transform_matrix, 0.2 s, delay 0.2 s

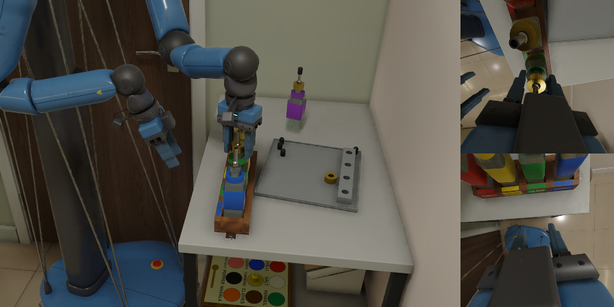R 311 -131 129, 40 14 -91, 32 -95 0, 45. L 468 -94 164, 0 1 -100, 98 -18 0, 45. Base. Camera 771 -1067 807, -26 80 -54, 94 33 2
right matrix: 0.857 0.322 0.403 0.311 0.292 -0.947 0.136 -0.131 0.425 0.001 -0.905 0.129; gripper: 0.045
left matrix: 0.178 0.984 0.001 0.468 0.984 -0.178 0.005 -0.094 0.005 0.000 -1.000 0.164; gripper: 0.045
base: 0.000 0.000 0.000

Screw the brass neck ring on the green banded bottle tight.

left matrix: -0.544 0.839 0.003 0.468 0.839 0.544 0.001 -0.093 -0.001 0.003 -1.000 0.164; gripper: 0.021
